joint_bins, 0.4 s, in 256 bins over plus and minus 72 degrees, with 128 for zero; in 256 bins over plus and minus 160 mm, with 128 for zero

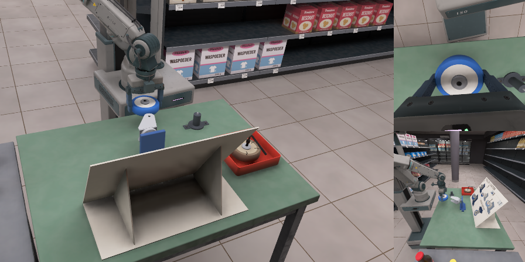R joints -77 -41 -79 141 -48 60 38, 322 -105 79, -1 1 -100, 10 99 1, 99. Torso joints 439. Base. Camera 1297 -613 773, -64 50 -58, 55 83 10

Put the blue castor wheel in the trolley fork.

112 126 112 113 125 131 123 207 128 128 128 128
